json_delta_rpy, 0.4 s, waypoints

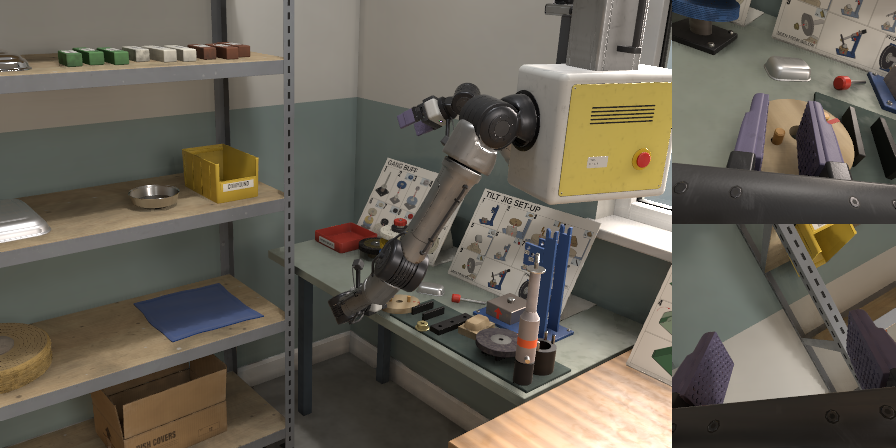R 526 203 503, 57 66 -49, -57 75 35, 94. L 415 303 51, 50 -87 -3, -86 -50 10, 26. Base. Camera -1289 994 888, 90 -28 -33, -29 -96 2

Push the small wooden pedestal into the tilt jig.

{"right": {"position": {"x": -0.4, "y": 0.7, "z": -0.1}}, "left": {"position": {"x": -21.6, "y": 15.5, "z": 15.7}, "rotation": {"roll": 10.0, "pitch": -6.0, "yaw": -8.6}, "grip": 0.71}, "base": {"forward": -0.1, "left": -0.2, "turn_left": 0.0}}
